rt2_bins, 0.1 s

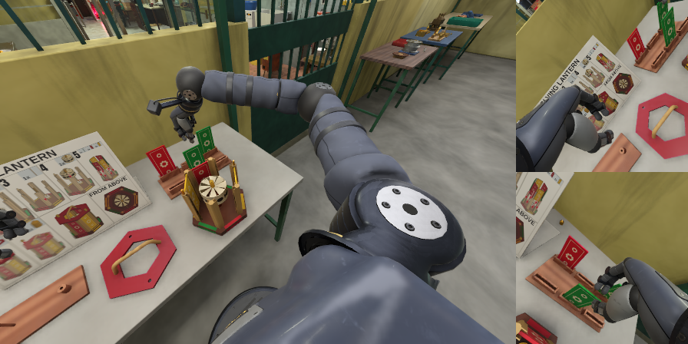R 633 -192 223, -5 0 -100, 99 15 -5, 16, tips 15 32 124, 24 62 125, 7 62 125, -10 40 66, -21 39 60. L 501 220 272, -1 0 -100, -94 34 0, 24, tips 15 -27 124, 23 -66 126, 6 -66 125, -10 -40 66, -22 -39 59. Base. Camera 109 -51 596, 49 -44 -75, -66 -75 0

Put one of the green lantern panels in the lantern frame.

0 131 128 124 128 128 122 213 128 128 128 128 128 128 128 128 128 128 128 128 128 128 128 128 128 128 128 128 128 190 128 128 128 128 128 128 128 128 128 128 128 128 128 128 128 128 128 128
